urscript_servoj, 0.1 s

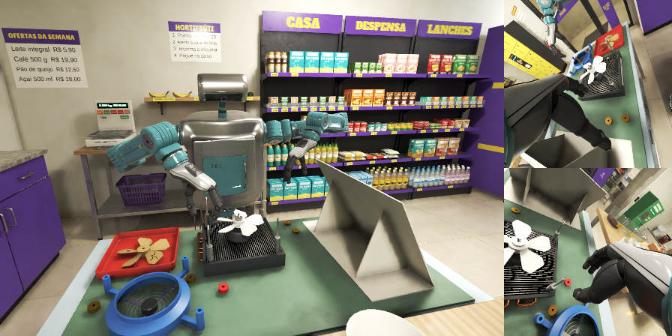R joints 97 26 -62 68 85 -76 -16, 649 -114 992, -1 0 -100, 58 82 -1, 45, tips 15 17 124, 24 76 125, 6 77 125. L joints 136 78 -109 130 107 -59 -4, 418 235 995, 0 0 -100, -57 82 0, 96, tips 15 12 123, 24 -106 124, 6 -106 126. Torso joints 212. Base. Camera 1263 -117 1291, -94 20 -28, 21 98 -1
servoj([1.6868, 0.4479, -1.0869, 1.1853, 1.4905, -1.3263, -0.2746]) # right
rq_move(137) # right
set_thumb([0.015, 0.017, 0.124]) # right
set_index([0.024, 0.076, 0.125]) # right
set_middle([0.006, 0.077, 0.125]) # right
servoj([2.3691, 1.3535, -1.8955, 2.2637, 1.8636, -1.0349, -0.0765]) # left
rq_move(0) # left
set_thumb([0.015, 0.012, 0.123]) # left
set_index([0.024, -0.106, 0.124]) # left
set_middle([0.006, -0.106, 0.126]) # left
set_torso([0.212])
set_base([0.000, 0.000, 0.0000])

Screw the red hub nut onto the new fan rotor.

servoj([1.7077, 0.2777, -1.0988, 0.9041, 1.4517, -1.2641, -0.3768]) # right
rq_move(148) # right
set_thumb([0.015, 0.021, 0.124]) # right
set_index([0.024, 0.074, 0.125]) # right
set_middle([0.006, 0.075, 0.125]) # right
servoj([2.3687, 1.3541, -1.8955, 2.2633, 1.8649, -1.0339, -0.0778]) # left
set_index([0.024, -0.106, 0.125]) # left
set_middle([0.006, -0.107, 0.126]) # left
